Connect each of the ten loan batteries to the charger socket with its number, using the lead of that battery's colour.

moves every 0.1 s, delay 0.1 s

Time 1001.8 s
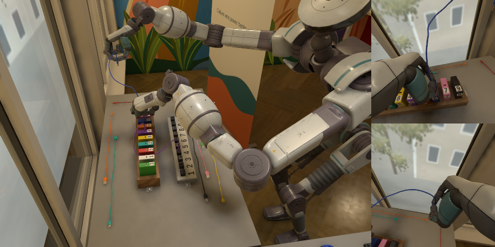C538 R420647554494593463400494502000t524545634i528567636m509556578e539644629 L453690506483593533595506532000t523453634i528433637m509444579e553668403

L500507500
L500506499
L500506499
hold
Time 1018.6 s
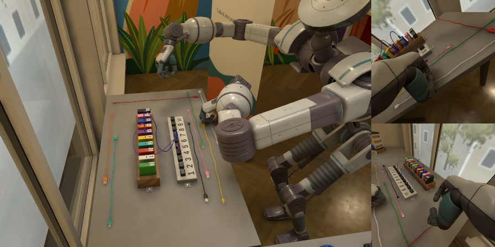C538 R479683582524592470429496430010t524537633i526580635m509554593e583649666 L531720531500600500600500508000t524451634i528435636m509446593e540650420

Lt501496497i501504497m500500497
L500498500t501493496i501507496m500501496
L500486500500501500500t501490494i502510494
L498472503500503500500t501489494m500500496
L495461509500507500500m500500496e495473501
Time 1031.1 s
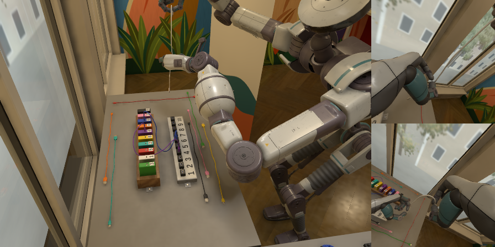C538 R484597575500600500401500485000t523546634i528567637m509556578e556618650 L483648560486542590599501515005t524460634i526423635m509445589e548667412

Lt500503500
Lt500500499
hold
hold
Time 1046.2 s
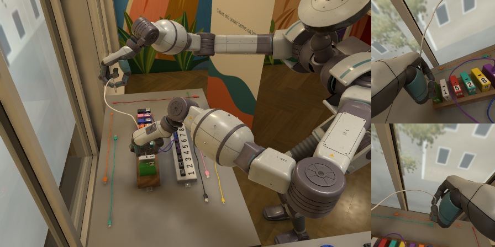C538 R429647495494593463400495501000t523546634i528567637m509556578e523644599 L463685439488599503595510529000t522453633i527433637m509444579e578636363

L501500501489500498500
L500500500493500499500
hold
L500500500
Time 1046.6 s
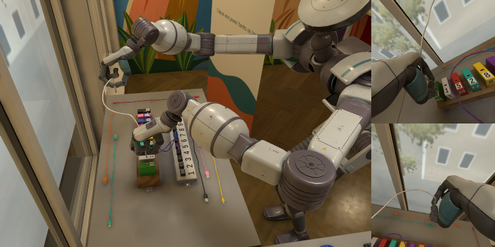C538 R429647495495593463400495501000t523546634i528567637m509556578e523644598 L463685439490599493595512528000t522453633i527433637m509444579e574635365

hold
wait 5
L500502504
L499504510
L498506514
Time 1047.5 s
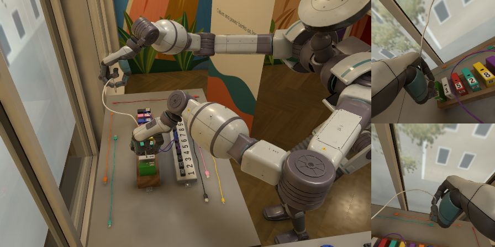C538 R429647495495593463400495501000t523546634i528567637m509556578e523644599 L463686440490599493595512528000t522453633i527433637m509444579e573635366

L498507514
L499508511
L499508507
L500508503
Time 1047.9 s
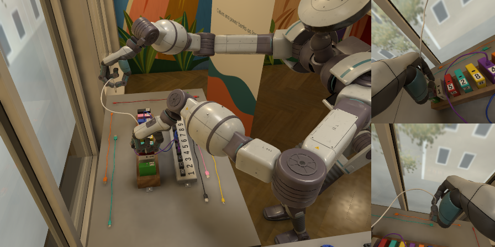C538 R429647495495593463400495501000t523546634i528567637m509556578e523644599 L462689445490599493595512528000t522453633i527433637m509444579e571637369

L500508501
L500509500
L500509500
L500508500
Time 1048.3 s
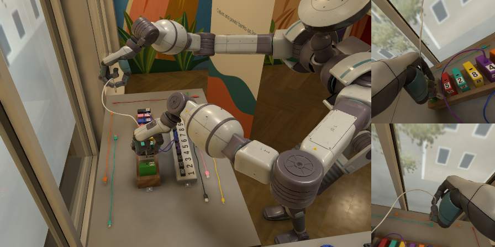C538 R429647495495593463400495501000t523546634i528567637m509556578e523644599 L462692446490599493595512528000t522453633i527433637m509444579e570639369

L500507500
L500506500
L500506500
L500505500500500500500
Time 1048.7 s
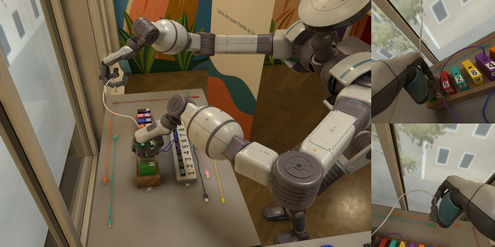C538 R429647495494593463400495501000t523546634i528567637m509556578e523644599 L462694446490599493595512528000t522453633i527433637m509444579e571640370

hold
hold
L500504500
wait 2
L500505500
L500506500
hold
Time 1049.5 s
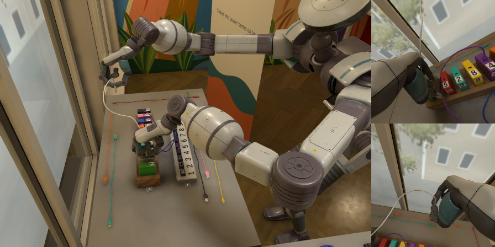C538 R429647495494593463400495501000t523546634i528567637m509556578e523644599 L462694446489599493595512528000t522453633i527433637m509444579e571640369

L500507500
hold
hold
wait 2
L499499500
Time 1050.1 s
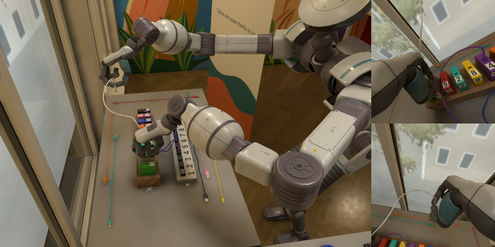C538 R429647495494593463400495501000t523546634i528567637m509556578e523644599 L462694446489599493595512528000t522453633i527433637m509444579e571641369

L499498499
L499498499
hold
L500498499
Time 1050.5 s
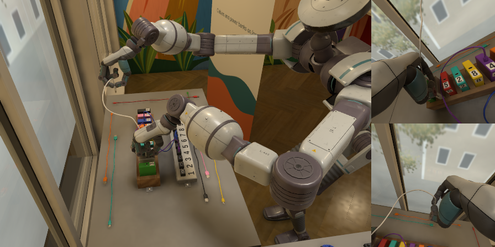C538 R428647495495593463400495501000t523546634i528567637m509556578e523644599 L462693446490599493595512528000t522453633i527433637m509444579e571640369

hold
hold
hold
L500502500
L500504500
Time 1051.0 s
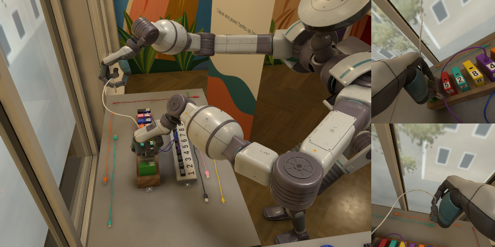C538 R429647495495593463400495501000t523546634i528567637m509556578e523644599 L462693445490599493595512528000t522453633i527433637m509444579e571640369

L500505500
L500506500
L500506500
L500506500
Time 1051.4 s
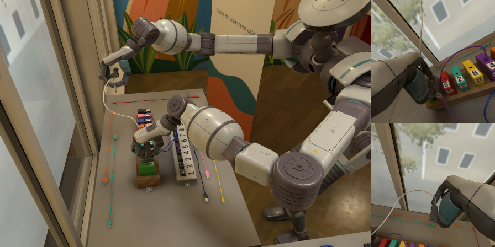C538 R429647495494593463400495501000t523546634i528567637m509556578e523644599 L462694445489599493595512528000t522453633i527433637m509444579e571641369

L500507500
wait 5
L499499500
L500497500
hold
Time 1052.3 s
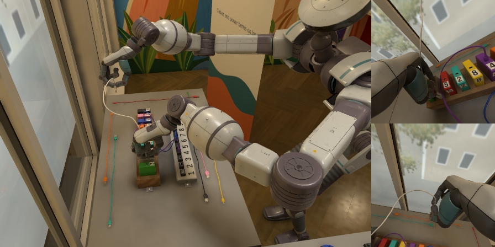C538 R429647495495593463400495501000t523546634i528567637m509556578e523644599 L462693445490599493595512528000t522453633i527433637m509444579e571641369

hold
hold
hold
hold
L500502500
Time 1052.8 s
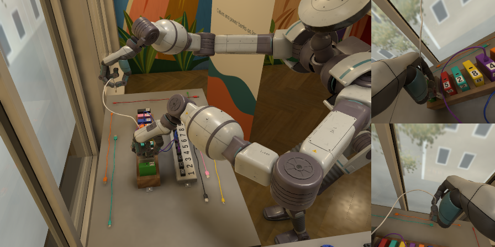C538 R429647495494593463400495501000t523546634i528567637m509556578e523644599 L462693445490599493595512528000t522453633i527433637m509444579e571641369

L500504500
L500506500
L500507500
hold
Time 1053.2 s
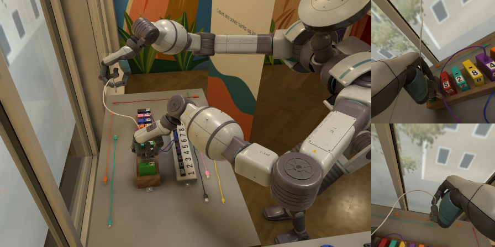C538 R429647495494593463400495501000t523546634i528567637m509556578e523644599 L462694445489599493595512528000t522453633i527433637m509444579e571641369

L500507500
hold
hold
L500507499
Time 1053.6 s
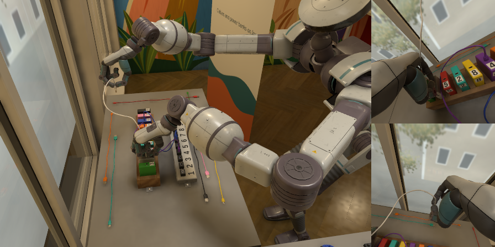C538 R429647495494593463400495501000t523546634i528567637m509556578e523644599 L462694445489599493595512528000t522453633i527433637m509444579e571642369

hold
L500507500
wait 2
L500509500
L500510500
L500512500
L500513499
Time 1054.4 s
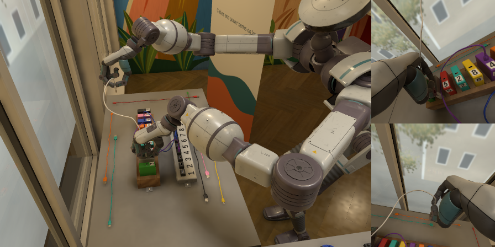C538 R429647495494593463400494501000t523546634i528567637m509556578e523644599 L462695445489599493595513528000t522453633i527433637m509444579e571642369

hold
hold
hold
L500506500500500499500t506477486i506523483m500500501
L500502500t504488493i503511491m500501506
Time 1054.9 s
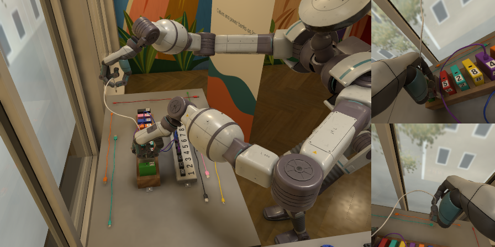C538 R429647495494593463400495501000t523546634i528567637m509556578e523644599 L462695445489599493595513528000t522453633i527433637m509444579e571642369

L500501499t503502499i500495497m500501511
Lt502508501i499489499m499499510
L500500500t501509501i496488500m499499508
L500498500t500509502i497492501m500500505
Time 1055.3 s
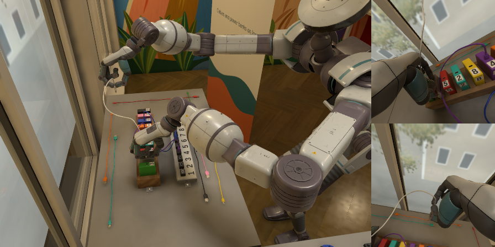C538 R429647495495593463400495501000t523546634i528567637m509556578e523644599 L462695445489599493595512528004t524459633i527424635m508444590e571642369

L501488496t500504500i499498500
R502501498 L502475490t500501500i500501500e505486493
R514504491 L503462484t500498500e509480489
R528507483 L505454479e511478488
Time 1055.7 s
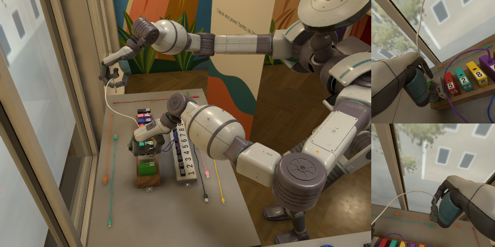C538 R431648494495593463400495501000t523546634i528567637m509556578e523645599 L463686441489599493595512528008t524462633i526422635m509445593e573638367

R539510476 L507453475e515478485
R544512472 L509457469
R545514470 L511467461
R545513469e500509493 L513476454
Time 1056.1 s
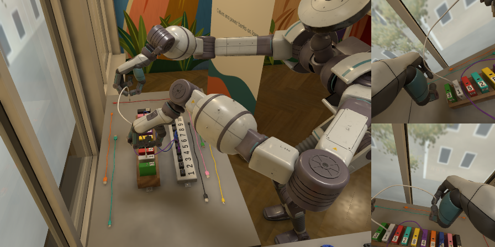C538 R448653483494593463400494502000t523546634i528567637m509556578e524650598 L466668429489599493595512528006t524461634i526423635m509445593e582630359

R546513469500500499500e499508491 L515485450
R547513469e498509488 L515489449
R546514470e498511486 L515493448
R545513470e497509483 L515494449
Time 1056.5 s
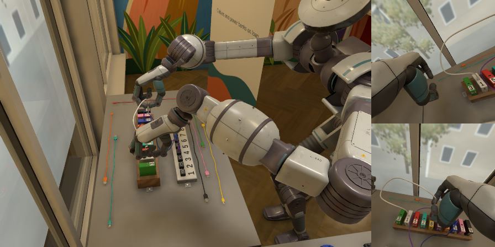C538 R468658470494593463400494502000t523546634i528567637m509556578e523654593 L473663407489599493595512528006t524461634i526423635m509445593e597628350

R545514470e497510481 L515495450
R545517471e498512479 L514496453
R541524472500500500500e499514479 L511496461
R535532474 L509497471
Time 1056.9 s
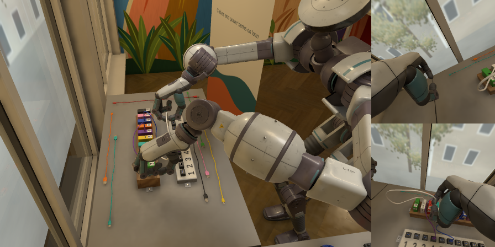C538 R487665458493592462400494502000t523546634i528567637m509556578e523659585 L479661387489599493595512528006t524461634i526423635m509445593e611627344

R526542478 L504499484
R517548482e507526489
R509551487e509526495
R504548491e509524498
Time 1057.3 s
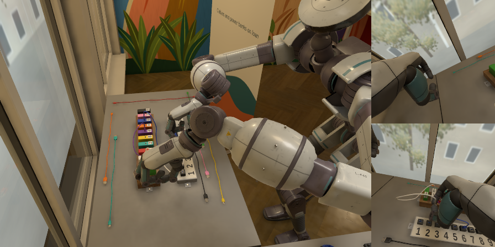C538 R495684450494593463400494502000t523546634i528567637m509556578e525670580 L480660383489599493595512528006t524461634i526423635m509445593e614627343

R502540494e508520500
R501529495
R500515497
hold
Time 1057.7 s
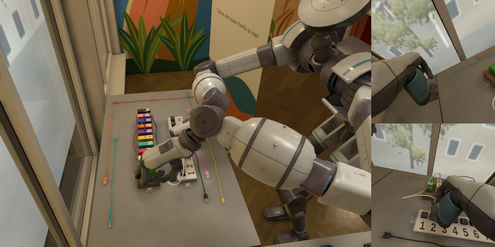C538 R496697447494593463400494502000t523546634i528567637m509556578e528676579 L480660383489599493595512528006t524461634i526423635m509445593e614627343

hold
hold
hold
hold
hold
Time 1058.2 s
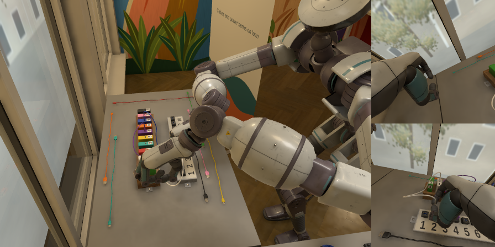C538 R496697448494592462400494502000t523546634i528567637m509556578e528676579 L480660383489599493595512528006t524461634i526423635m509445593e614627343

hold
R500502497
R501504492500499499500
R502506488
R501506488500500500500
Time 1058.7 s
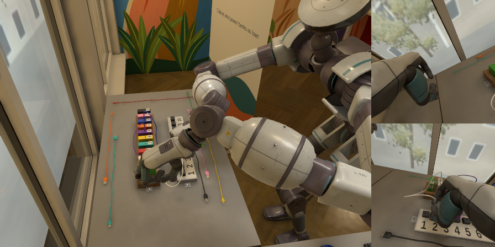C538 R496698445495593462400495501000t523546634i528567637m509556578e528677577 L480660384489599493595512528006t524461634i526423635m509445593e613627343

R501507490
R501507494
R500507497
R500508499
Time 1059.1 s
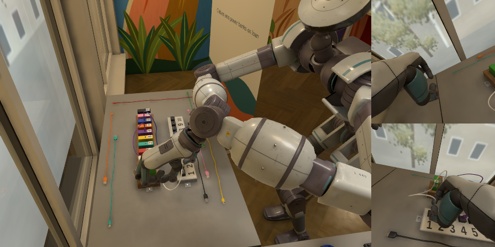C538 R497701442495593463400495501000t523546634i528567637m509556578e528679574 L480660383489599493595512528006t524461634i526423635m509445593e613627343

R500508499
R500508500
R500507500
R500507500
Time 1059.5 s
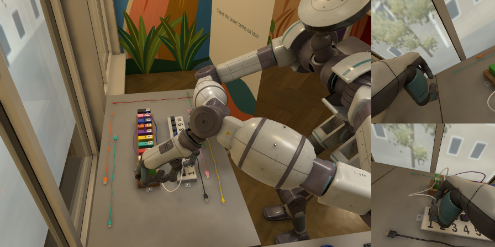C538 R497705442495593463400495501000t523546634i528567637m509556578e529681574 L480660383489599493595512528006t524461634i526423635m509445593e613627343

R500505500
R500505500
hold
R500504500
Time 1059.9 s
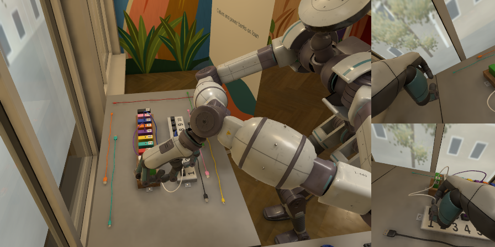C538 R497705441494592462400494501000t523546634i528567637m509556578e530681574 L480660384489599493595512528006t524461634i526423635m509445593e614627343

hold
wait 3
R500505500
R500506500
hold
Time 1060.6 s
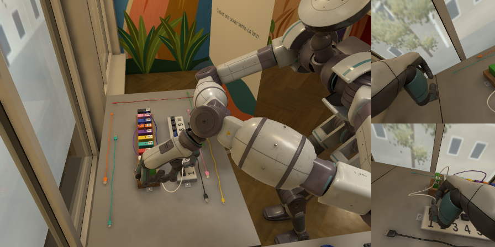C538 R497705441494592462400494501000t523546634i528567636m509556578e530681574 L480660384489599493595512528006t524461634i526423635m509445593e614627343

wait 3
R499499500
R499497500
hold
R501499499
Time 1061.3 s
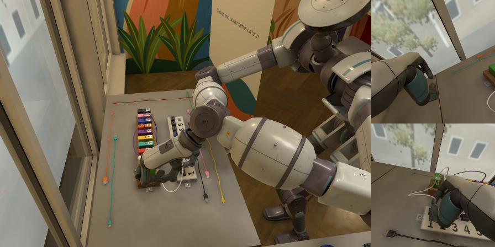C538 R497705442495593463400495501000t523546634i528567637m509556578e529681574 L480660383489599493595512528006t524461634i526423635m509445593e613627343

hold
hold
hold
hold
R500502500
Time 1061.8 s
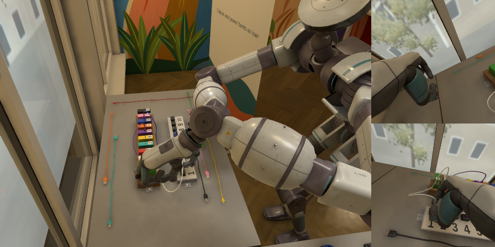C538 R497705441495593462400495501000t523546634i528567637m509556578e529681574 L480660383489599493595512528006t524461634i526423635m509445593e613627343

R500503500
R500504500
R500505500
R500506500
